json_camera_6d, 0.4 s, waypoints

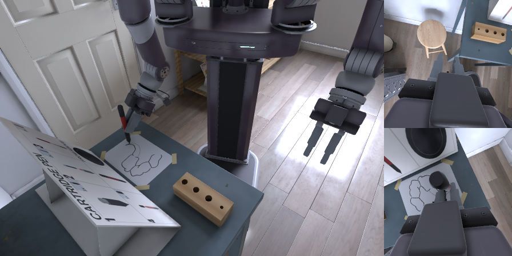R -215 -2 781, -48 84 25, -59 -52 62, 15. L 287 63 535, -37 91 18, -76 -41 50, 26. Base. Camera 584, -5 -74 -67
{"right": {"position": [-0.215, -0.002, 0.781], "rotation": [-0.651, -0.149, -0.744, -0.588, -0.520, 0.619], "gripper": 0.015}, "left": {"position": [0.287, 0.063, 0.535], "rotation": [-0.530, -0.044, -0.847, -0.764, -0.410, 0.499], "gripper": 0.026}, "base": [0.000, 0.000, 0.000]}

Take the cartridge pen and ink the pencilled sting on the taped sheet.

{"right": {"position": [-0.195, -0.001, 0.781], "rotation": [-0.622, -0.122, -0.773, -0.635, -0.498, 0.590], "gripper": 0.009}, "left": {"position": [0.287, 0.063, 0.535], "rotation": [-0.530, -0.044, -0.847, -0.764, -0.410, 0.499], "gripper": 0.026}, "base": [0.000, 0.000, 0.000]}
